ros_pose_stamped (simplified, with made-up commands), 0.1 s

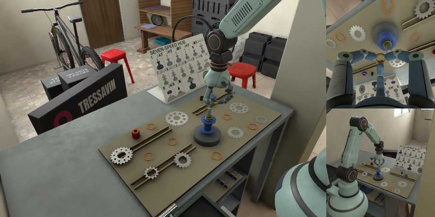R 428 -19 1004, 1 0 -100, 83 55 0, 22, tips 0 -19 132, 16 10 132, -17 9 132. Base. Camera -4 570 1490, 65 -50 -58, -63 -77 -4
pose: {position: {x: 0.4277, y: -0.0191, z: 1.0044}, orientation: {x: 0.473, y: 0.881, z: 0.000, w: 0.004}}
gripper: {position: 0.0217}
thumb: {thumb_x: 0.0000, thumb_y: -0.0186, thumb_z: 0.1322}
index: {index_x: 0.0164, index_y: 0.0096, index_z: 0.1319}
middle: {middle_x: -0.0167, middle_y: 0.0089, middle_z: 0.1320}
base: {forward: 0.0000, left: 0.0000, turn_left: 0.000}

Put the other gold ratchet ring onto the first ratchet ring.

pose: {position: {x: 0.4299, y: 0.0012, z: 0.9976}, orientation: {x: 0.473, y: 0.881, z: 0.002, w: 0.002}}
gripper: {position: 0.0068}
thumb: {thumb_x: 0.0000, thumb_y: -0.0121, thumb_z: 0.1281}
index: {index_x: 0.0074, index_y: 0.0036, index_z: 0.1260}
middle: {middle_x: -0.0067, middle_y: 0.0041, middle_z: 0.1252}
